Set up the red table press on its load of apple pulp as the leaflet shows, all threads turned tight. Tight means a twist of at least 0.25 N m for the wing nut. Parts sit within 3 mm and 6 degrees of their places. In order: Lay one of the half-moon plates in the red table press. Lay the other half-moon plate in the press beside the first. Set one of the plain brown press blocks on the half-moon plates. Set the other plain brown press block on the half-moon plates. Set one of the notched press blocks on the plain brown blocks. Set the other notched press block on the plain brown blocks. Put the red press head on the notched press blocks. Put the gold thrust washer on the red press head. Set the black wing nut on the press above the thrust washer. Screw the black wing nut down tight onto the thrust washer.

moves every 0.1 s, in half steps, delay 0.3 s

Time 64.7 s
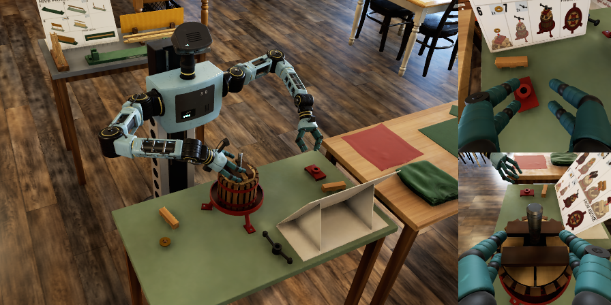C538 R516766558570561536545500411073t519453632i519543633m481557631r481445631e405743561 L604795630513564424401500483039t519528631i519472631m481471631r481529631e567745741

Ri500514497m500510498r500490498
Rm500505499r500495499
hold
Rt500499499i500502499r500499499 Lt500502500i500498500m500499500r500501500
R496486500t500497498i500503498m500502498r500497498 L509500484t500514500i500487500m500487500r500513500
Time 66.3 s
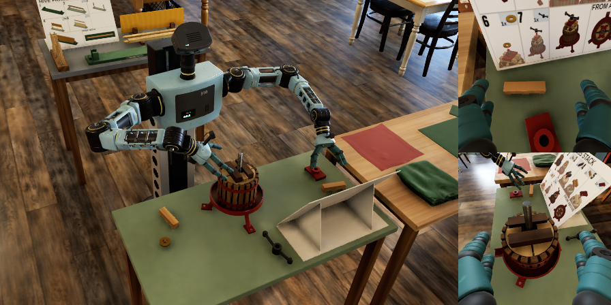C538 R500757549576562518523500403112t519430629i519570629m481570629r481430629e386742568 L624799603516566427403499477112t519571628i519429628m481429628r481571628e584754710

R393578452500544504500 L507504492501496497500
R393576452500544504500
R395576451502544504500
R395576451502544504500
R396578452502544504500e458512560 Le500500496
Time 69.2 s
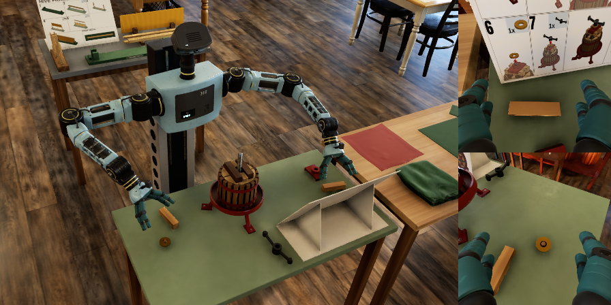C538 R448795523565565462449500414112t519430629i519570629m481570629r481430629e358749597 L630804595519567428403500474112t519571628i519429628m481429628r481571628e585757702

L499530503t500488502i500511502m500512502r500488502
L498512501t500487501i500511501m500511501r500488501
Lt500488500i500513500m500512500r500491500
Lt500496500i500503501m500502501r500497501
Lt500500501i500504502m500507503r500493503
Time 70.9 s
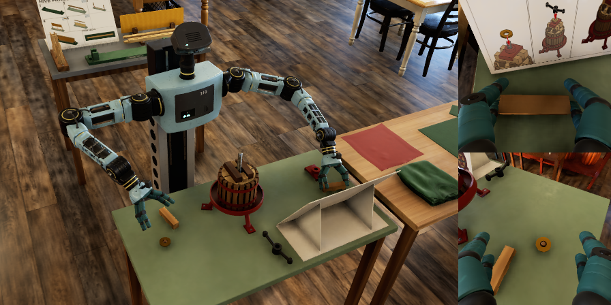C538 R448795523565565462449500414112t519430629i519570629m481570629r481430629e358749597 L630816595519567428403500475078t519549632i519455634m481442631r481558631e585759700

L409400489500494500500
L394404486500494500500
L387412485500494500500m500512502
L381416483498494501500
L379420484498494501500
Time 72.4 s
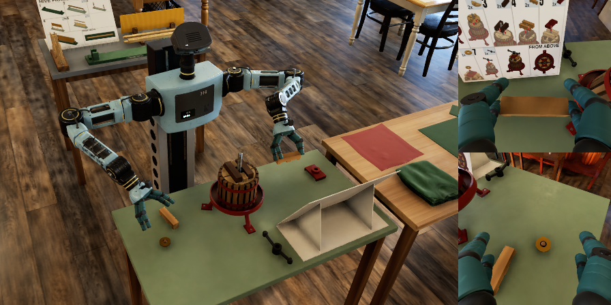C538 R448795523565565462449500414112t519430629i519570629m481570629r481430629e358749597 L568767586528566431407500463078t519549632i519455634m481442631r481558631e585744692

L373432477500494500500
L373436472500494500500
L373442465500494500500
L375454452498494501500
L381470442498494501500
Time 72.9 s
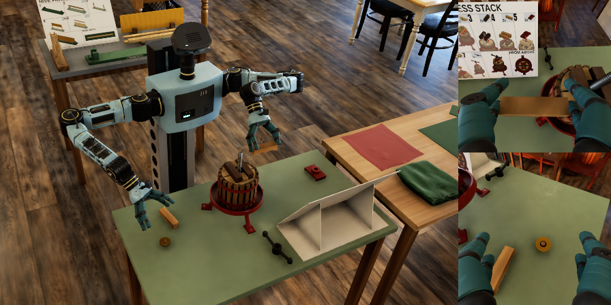C538 R448795523565565462449500414112t519430629i519570629m481570629r481430629e358749597 L542753581531567432409500459078t519549632i519455634m481442631r481558631e579734669

L405500440498494501500
L434528443498494501500
L470548457
L492554470
R502498504 L504540486
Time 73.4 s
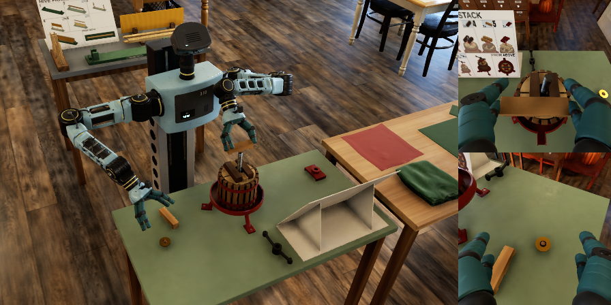C538 R448795523565565462449500414112t519430629i519570629m481570629r481430629e358749597 L520749569534567434411500454078t519549632i519455634m481442631r481558631e563727648

hold
L503508501
hold
hold
hold
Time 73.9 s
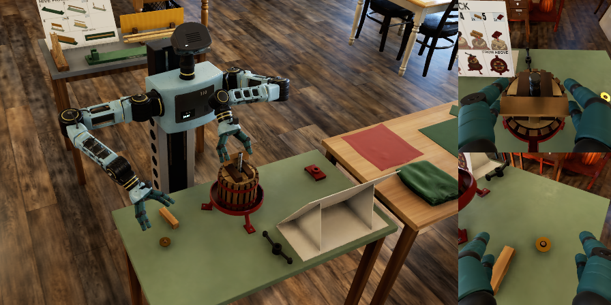C538 R448795523565565462449500414112t519430629i519570629m481570629r481430629e358749597 L519756565534567434411499454078t519549632i519455634m481442631r481558631e562730646

L502498504
hold
L503496505
hold
hold
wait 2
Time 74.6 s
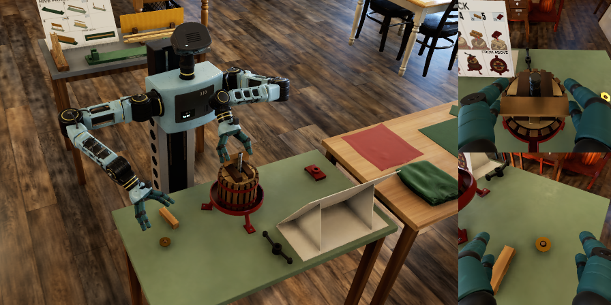C538 R448795523566565462449500414112t519430629i519570629m481570629r481430629e358749597 L519756565534567434411499454078t519549632i519455634m481442631r481558631e562730646

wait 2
L501500502499500498500
L501502497496500497500
L502506495493500495500
L500508496
L502512499
L501514502497500499500
L502514504
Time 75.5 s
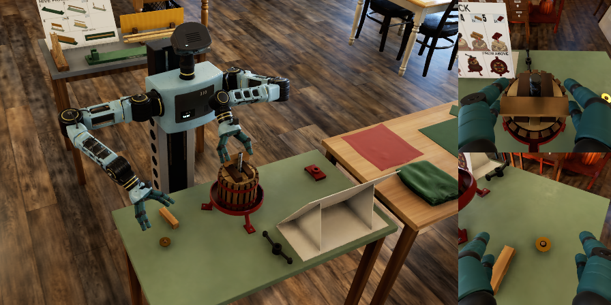C538 R448795523566565462449500414112t519430629i519570629m481570629r481430629e358749597 L519757564535565432411500454078t519549632i519455634m481442631r481558631e562731646

L502512504
hold
L499504503
hold
hold
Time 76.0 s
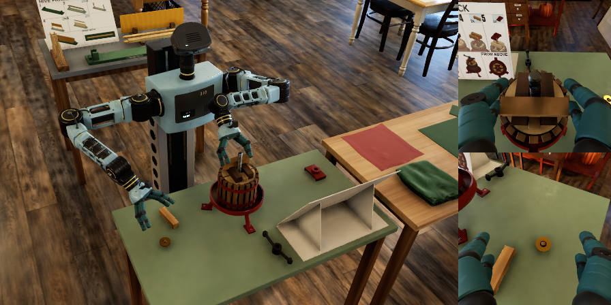C538 R448795523566565462449500414112t519430629i519570629m481570629r481430629e358749597 L519759564536563431411500454078t519549632i519455634m481442631r481558631e562732646

hold
hold
hold
hold
hold
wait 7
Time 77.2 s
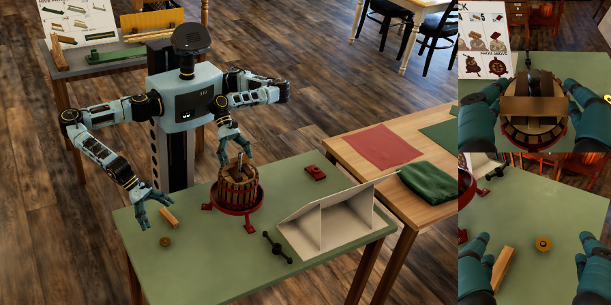C538 R448795523566565462449500414112t519430629i519570629m481570629r481430629e358749597 L519760564536563431411500454078t519549632i519455634m481442631r481557632e562732646

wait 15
Li500499500m500512502r500489502
Lt500506500i500493500m500506502r500495502
Lt500514499i500483498m500496500r500505500
Lt500518497i500478495m500489498r500511498
Lm500489497r500512497
Lt500507498i500490497m500492498
Lm500497499r500504499
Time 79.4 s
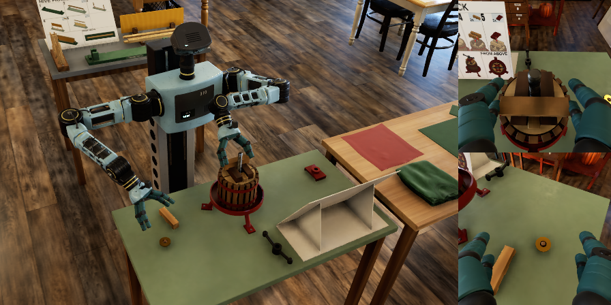C538 R448795523566565462449500414112t519430629i519570629m481570629r481430629e358749597 L519760564536563431411500454105t519562631i519441633m481438631r481562632e562732646

L502498504r500501500
L502492504t500503499i500497499m500498499r500502499
L500472504
L498448505t500502499i500498499
L493428516500504500500
L488422520500512500500i500499499
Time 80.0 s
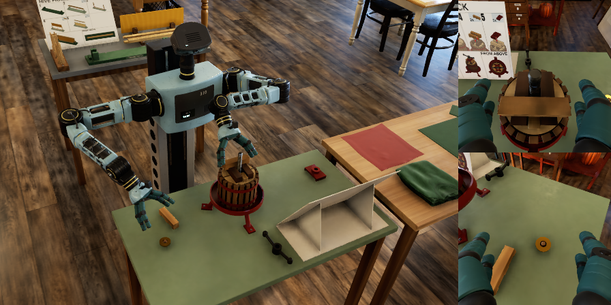C538 R448795523566565462449500414112t519430629i519570629m481570629r481430629e358749597 L519759564536563431411500454112t519571629i519430629m481430629r481570629e562732646

L486436512500526500500
L489458497500538500500
L491476480500546500500
L492486470500550500500
L491490466500550500500
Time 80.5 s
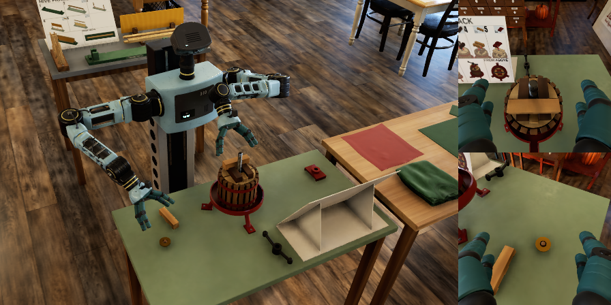C538 R448795523566565462449500414112t519430629i519570629m481570629r481430629e358749597 L517747566530564429408500462112t519572628i519429628m481429628r481571628e563727648

L490492465500550500500
L487494464500550500500
L484498463501552502500
L481502465501552502500
L476504465500552500500
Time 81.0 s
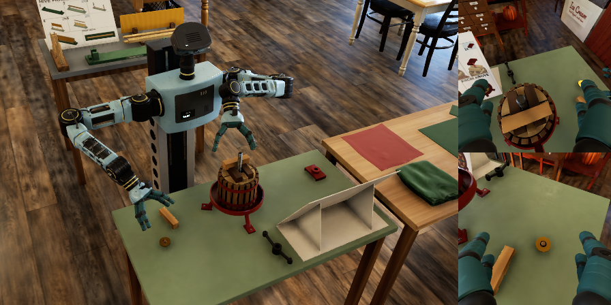C538 R448795523566565462449500414112t519430629i519570629m481570629r481430629e358749597 L514744559504565424400501495112t519572628i519428628m481429628r481571628e567731650

L473508467498550501500
L466512468498550501500
L465516469500550500500
L463514470500550500500
L461516471500550500500
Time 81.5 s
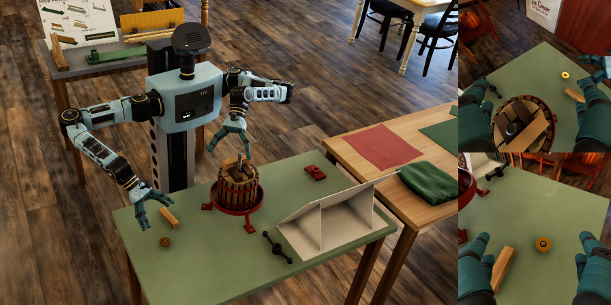C538 R448795523565565462449500414112t519430629i519570629m481570629r481430629e358749597 L509745552477565428405501531112t519572628i519428628m481429628r481571628e565737647

L459516472500550500500
L459518472500550500500
L459518470500550500500
L459518470500550500500
L462518473499546498500
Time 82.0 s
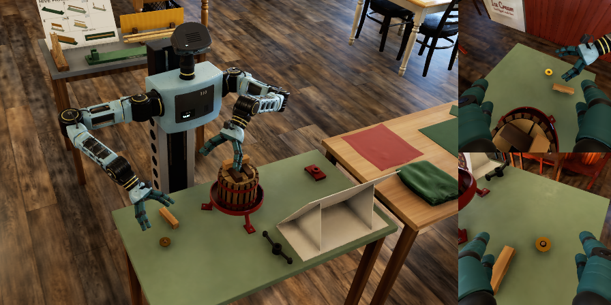C538 R448795523565565462449500414112t519430629i519570629m481570629r481430629e358749597 L501748545454566441422500562112t519572628i519428628m481429628r481571628e558741640

L472512483499532498500
hold
L496500502498506501500
hold
hold
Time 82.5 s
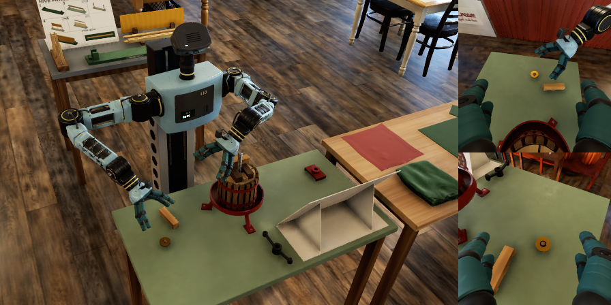C538 R448796523565565462449500414112t519430629i519570629m481570629r481430629e358749597 L493752540438567459445500583112t519572628i519428628m481429628r481571628e545742632

hold
B497496500
B490487500
B481475500
B472464500
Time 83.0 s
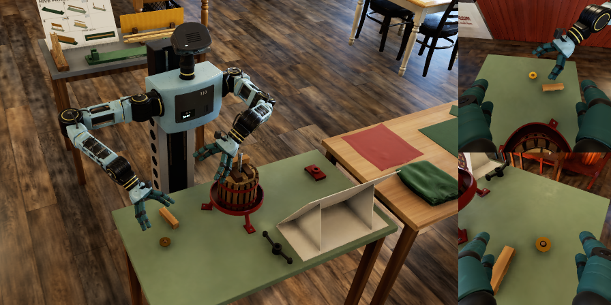C538 R448795523565565462449500414112t519430629i519570629m481570629r481430629e357749597 L493752540437566459446500584112t519572628i519428628m481429628r481571628e544742632

B466456499
B464453499
B466455500
L505500502 B470460500
B477470500
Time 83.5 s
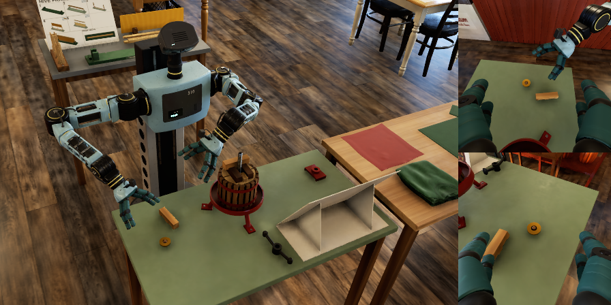C538 R427795524565565461449500414112t519430629i519570629m481570629r481430629e334749599 L472752541437566459446500584112t519572628i519428628m481429628r481571628e521742633

B486482500
hold
hold
hold
hold
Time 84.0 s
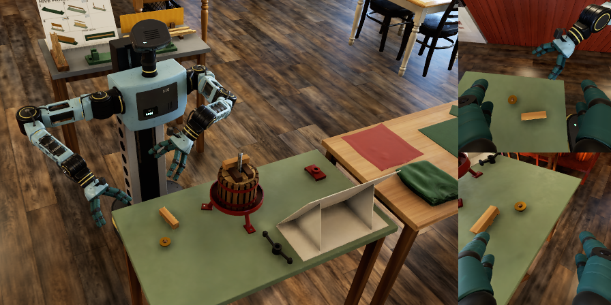C538 R407795525566565462449500414112t519430629i519570629m481570629r481430629e318749599 L451752542437567459446501584112t519572628i519428628m481429628r481571628e505742634

hold
hold
hold
hold
hold
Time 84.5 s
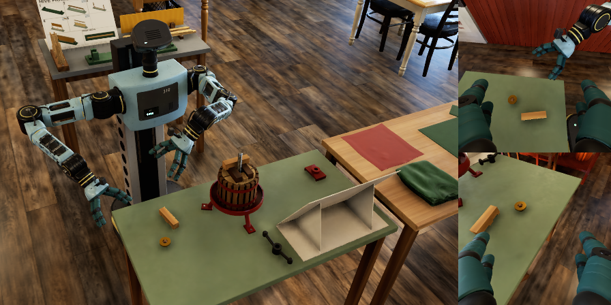C538 R408795525566565462449500414112t519430629i519570629m481570629r481430629e318749600 L452752542437566459446500584112t519572628i519428628m481429628r481571628e505742634

hold
L497534504
L499572503
L499612503
L501628502
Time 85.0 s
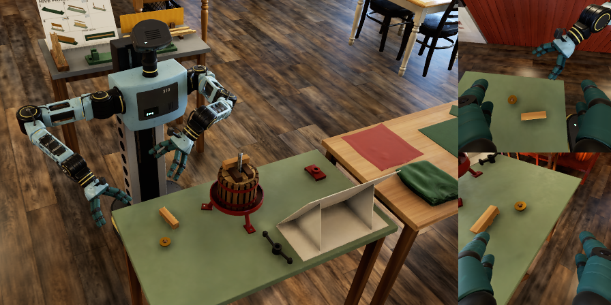C538 R408795525565565462449500414112t519430629i519570629m481570629r481430629e318749600 L453752542437566459446500584112t519572628i519428628m481429628r481571628e505742634

L498636501
L498636501
L498636501
L501632502
L504616503
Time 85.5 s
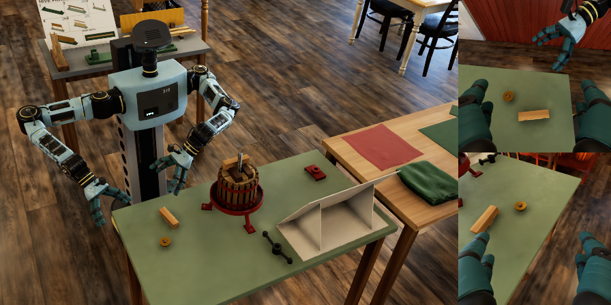C538 R408795525565565462449500414112t519430629i519570629m481570629r481430629e318749600 L452775541437566459446500584112t519572628i519428628m481429628r481571628e508756636

L504594503
L502560504
hold
hold
hold
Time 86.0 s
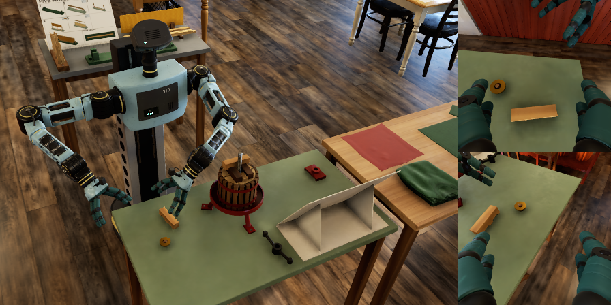C538 R408795525565565462449500414112t519430629i519570629m481570629r481430629e318749600 L452799541437566459446500584112t519572628i519428628m481429628r481571628e507767638

hold
L505528504502488499500
L507556505502480499500
L508576507502480499500
L506572506t500492503i500506503m500506503r500493503
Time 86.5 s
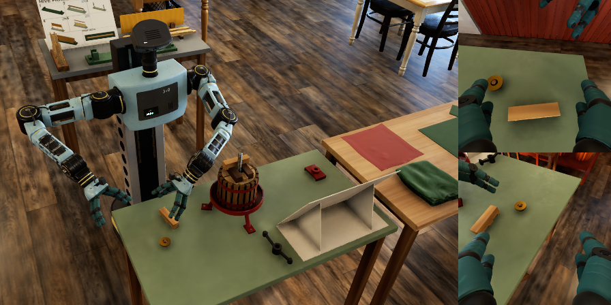C538 R408795525565565462449500414112t519430629i519570629m481570629r481430629e318749600 L452803541438567459445500584112t519572628i519428628m481429628r481571628e507768638

L502552504500494500500t500486503i500512503m500512503r500487503
L501532502
Lt500487500i500511501m500512500r500487500
Lt500489500i500513500m500512500r500488500
Lt500498500i500503501m500502501r500498501
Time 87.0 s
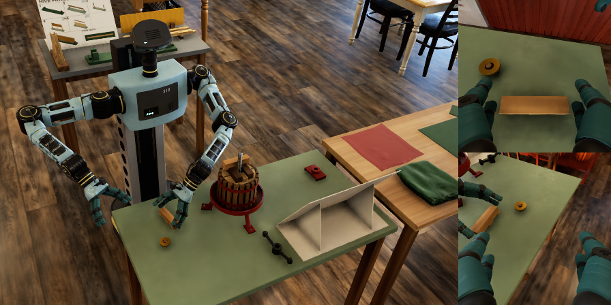C538 R408795525565565462449500414112t519430629i519570629m481570629r481430629e318749600 L454815541442567454437500578106t519560631i519438631m481438631r481561631e507774640

Lt500501501i500504502m500506503r500494503
Lt500498502i500507503m500512504r500488504
Li500509502m500514503r500486503
Lt500496501
Lt500498500
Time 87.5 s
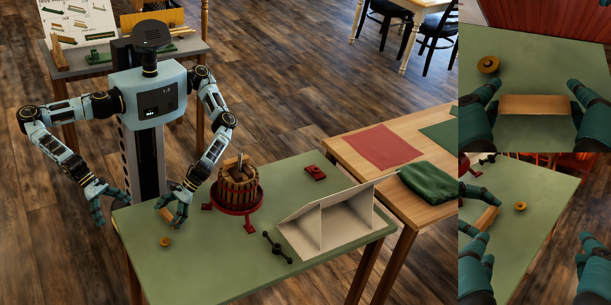C538 R408795525565565462449500414112t519430629i519570629m481570629r481430629e318749600 L454816541442567454437500578089t519552632i519448633m481441631r481559631e507774640

Li500502500
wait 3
L502474504
L506446503498494501500
L521412505498480501500
L540392506498466501500
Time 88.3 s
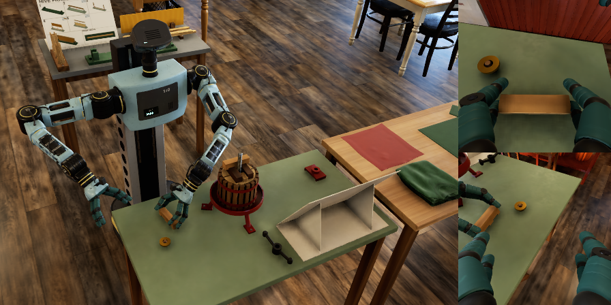C538 R408795525565565462449500414112t519430629i519570629m481570629r481430629e318749600 L454816541442567454437500578078t519548633i519455634m481442631r481559631e507774640

L558382507500458500500
L572380506500454500500
L581382506500454500500
L584384504500454500500
L585384505498454501500
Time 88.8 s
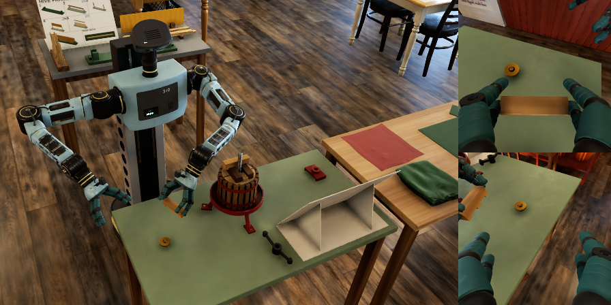C538 R408795525566565462449500414112t519430629i519570629m481570629r481430629e318749600 L462795542454567442422500563078t519548633i519455634m481442632r481558631e518764644

L587386504500454500500
L588386506500452500500
L590388505500452500500
L591390507500452500500
L592390509500454500500
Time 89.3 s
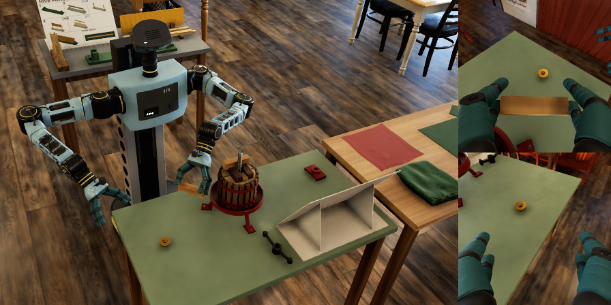C538 R408795525566565462449500414112t519430629i519570629m481570629r481430629e318749600 L480772542475567430406500534078t519548633i519455634m481442632r481558631e526751648

L595392514500452500500
L597398518500452500500
L600408525500450500500
L603418530500450500500
L600432536500450500500
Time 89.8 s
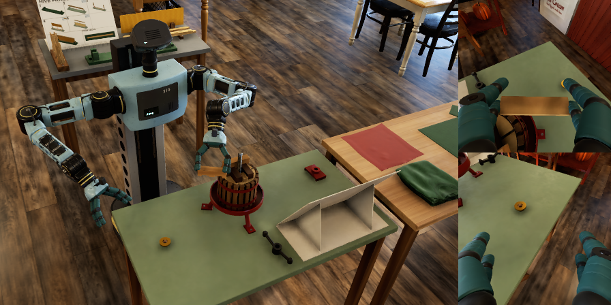C538 R408795525565565462449500414112t519430629i519570629m481570629r481430629e318749600 L500750543499567426400500501078t519548633i519455634m481442632r481558632e528739651

L596448538500452500500
L583476539499452498500
L567504534499456498500
L543536524
L521560518500484500500
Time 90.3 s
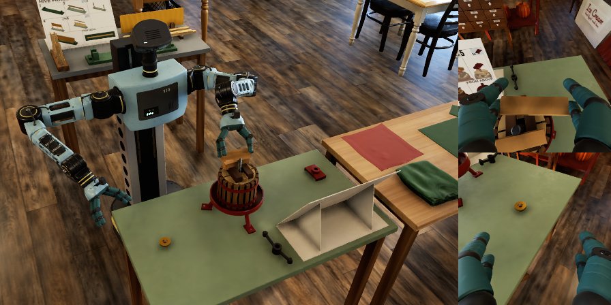C538 R408795525565565462449500414112t519430629i519570629m481570629r481430629e318749600 L520737549524567429406499467078t519548633i519455634m481442632r481558631e529731655

L506576511
L500580509
L498572508
L498562508
L497540506
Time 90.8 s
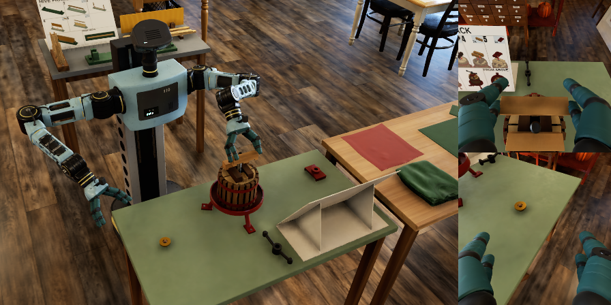C538 R408795525565565462449500414112t519430629i519570629m481570629r481430629e318749600 L526748553533566433411499455078t519548633i519455634m481442632r481558631e532735658

hold
hold
hold
L502500504
hold
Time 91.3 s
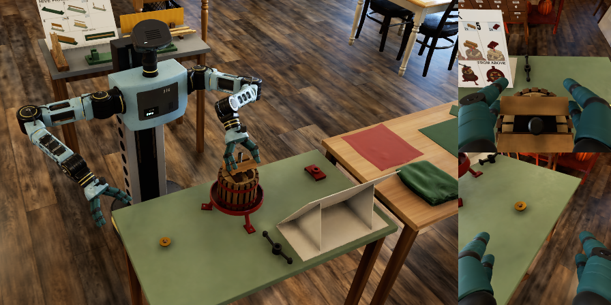C538 R408795525565565462449500414112t519430629i519570629m481570629r481430629e318749600 L525756553533566433411499455078t519548633i519455634m481442632r481558631e534739659

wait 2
L499500503502500499500
L497502504
L496506502502498499500
L497508504
L499512503
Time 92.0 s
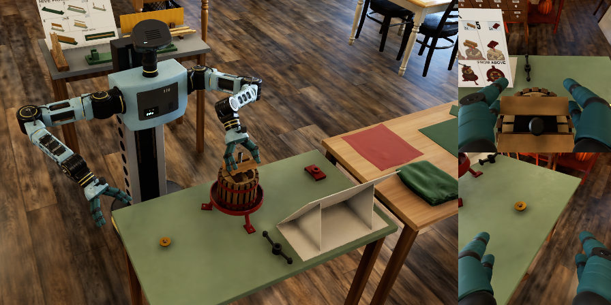C538 R408795525565565462449500414112t519430629i519570629m481570629r481430629e318749600 L525757553534567434411500455078t519548633i519455634m481442632r481558631e534739659

L500512504500500500500
L500514504
hold
hold
L501502502
